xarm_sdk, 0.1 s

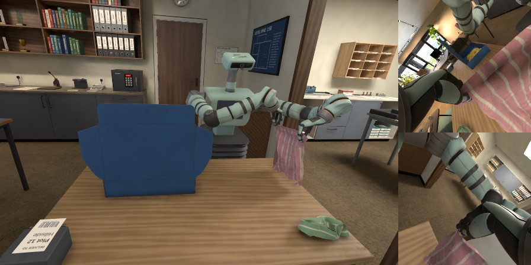R 369 184 267, -6 12 -99, -38 92 13, 0, tips 11 40 103, 18 41 105, 3 37 103. L 592 188 267, 0 -14 -99, -1 99 -14, 0, tips 11 -37 105, 18 -40 105, 3 -40 106. Base. Camera 1302 -373 566, -93 14 -35, 13 99 5
right.set_servo_cartesian([369.2, 184.1, 266.8, 172.3, -0.3, -157.4])
right.set_gripper_position(0)
right.move_thumb(10.8, 39.8, 102.5)
right.move_index(18.5, 40.7, 105.1)
right.move_middle(2.7, 37.2, 103.2)
left.set_servo_cartesian([591.9, 188.2, 267.3, -171.9, 0.2, -179.7])
left.set_gripper_position(0)
left.move_thumb(11.1, -37.0, 104.6)
left.move_index(18.5, -39.7, 104.7)
left.move_middle(3.2, -40.4, 106.1)
base.move(0.0, 0.0, 0.0)

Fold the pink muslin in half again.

right.set_servo_cartesian([369.3, 178.1, 250.2, 172.1, -0.2, -157.6])
right.move_thumb(15.6, 58.2, 93.0)
right.move_index(15.3, 23.7, 96.4)
right.move_middle(3.9, 33.1, 100.8)
left.set_servo_cartesian([592.6, 181.0, 250.5, -173.2, -0.3, -179.7])
left.move_thumb(16.2, -62.7, 91.9)
left.move_index(14.9, -22.8, 95.4)
left.move_middle(4.4, -29.8, 99.8)
